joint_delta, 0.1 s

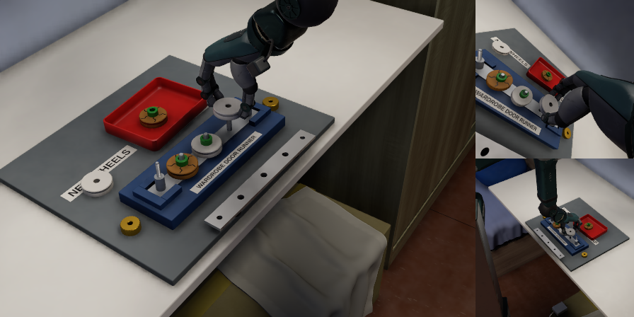R joints 67 71 109 -38 0, 266 -448 86, 1 -3 -100, 39 -92 3, 39, tips 15 21 124, 24 75 125, 7 75 125. Torso joints 937. Base. Camera 600 249 639, -34 -68 -65, -88 47 -3

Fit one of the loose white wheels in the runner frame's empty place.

R501505496499496485t502510498i499495499m500496499 B500500500
